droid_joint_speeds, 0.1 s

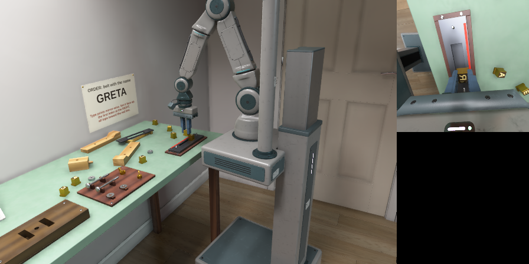R joints -12 15 6 142 -5 23 -72, 354 89 69, 1 -1 -100, 100 7 0, 20. Torso joints 492. Base. Camera -496 1050 545, 59 -73 -35, -79 -62 -4

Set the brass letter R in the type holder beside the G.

[-0.06, 0.19, -0.07, 0.03, -0.07, -0.22, 0.06, 1.00, 0.000, 0.000, 0.000, 0.00]
